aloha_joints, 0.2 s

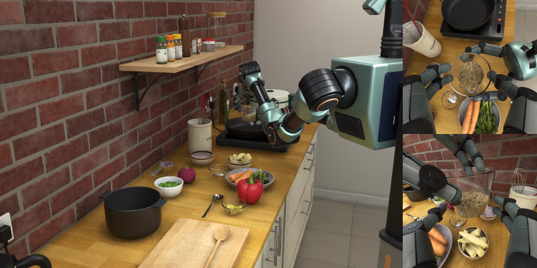R joints 44 -13 47 71 -63 6, 697 110 1128, 31 94 -14, 95 -32 0, 86, tips 0 -52 145, 12 51 147, -12 51 147. L joints 46 -9 86 8 -99 58, 697 113 1179, 51 -29 -81, -61 -78 -11, 62, tips 0 40 140, 12 -40 142, -12 -38 142. Torso joints 836. Camera -860 1005 1615, 88 -37 -29, -40 -92 -2
[0.796, -0.158, 1.498, 0.138, -1.724, 1.014, 0.49, 0.000, 0.040, 0.140, 0.012, -0.040, 0.142, -0.012, -0.038, 0.142, 0.766, -0.230, 0.829, 1.233, -1.106, 0.111, 0.68, 0.000, -0.052, 0.145, 0.012, 0.051, 0.147, -0.012, 0.051, 0.147, 0.836]

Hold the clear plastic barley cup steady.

[0.768, -0.159, 1.498, 0.136, -1.694, 1.005, 0.38, 0.000, 0.028, 0.138, 0.012, -0.031, 0.141, -0.012, -0.030, 0.141, 0.765, -0.230, 0.831, 1.234, -1.106, 0.110, 0.68, 0.000, -0.052, 0.145, 0.012, 0.051, 0.147, -0.012, 0.051, 0.147, 0.836]
